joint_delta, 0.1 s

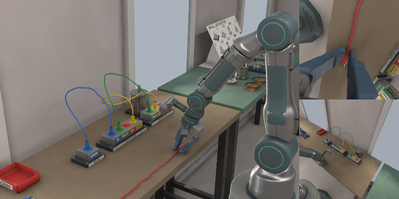R joints 19 1 144 -2 15 94, 387 -124 861, 32 -12 -94, 88 -33 34, 12. Torso joints 46. Camera 169 1268 1664, 21 -90 -39, -97 -23 0

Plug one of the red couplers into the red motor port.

R507475503517498488495
